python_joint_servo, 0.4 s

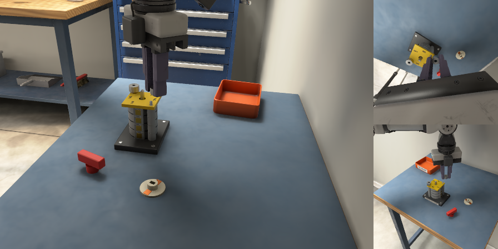R joints -11 99 91 90 81 89 -100, 702 -310 122, 0 0 -100, 36 -93 0, 17. Torso joints 615. Camera 627 -784 322, 23 84 -49, 97 -25 3
arm.servo_j([-0.199, 1.727, 1.594, 1.573, 1.418, 1.546, -1.742])
arm.gripper.move(0.017)
torso.move(0.615)

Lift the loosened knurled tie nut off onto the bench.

arm.servo_j([-0.084, 1.666, 1.620, 1.428, 1.480, 1.528, -1.010])
arm.gripper.move(0.000)
